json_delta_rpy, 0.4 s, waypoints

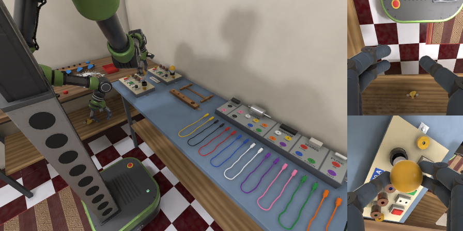R 459 271 926, -18 -12 -98, -81 -55 22, 35, tips 0 -26 145, 12 26 146, -12 26 146. L 105 220 739, 0 0 -100, -99 12 0, 40, tips 0 29 145, 12 -28 147, -12 -28 146. Base. Camera -30 -647 1413, 48 58 -65, 77 -64 0

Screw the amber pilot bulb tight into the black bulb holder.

{"right": {"position": {"x": -0.2, "y": -0.2, "z": -4.8}, "rotation": {"roll": 0.4, "pitch": 0.1, "yaw": 0.2}, "grip": 0.16, "thumb": {"thumb_x": 0.0, "thumb_y": 15.0, "thumb_z": -4.2}, "index": {"index_x": 0.0, "index_y": -12.7, "index_z": -3.2}, "middle": {"middle_x": 0.0, "middle_y": -12.0, "middle_z": -2.7}}, "left": {"position": {"x": 0.0, "y": -0.1, "z": 0.0}, "thumb": {"thumb_x": 0.0, "thumb_y": 0.2, "thumb_z": -0.1}, "index": {"index_x": 0.0, "index_y": 0.2, "index_z": 0.0}, "middle": {"middle_x": 0.0, "middle_y": 0.0, "middle_z": -0.1}}, "base": {"forward": 0.0, "left": 0.1, "turn_left": 0.0}}
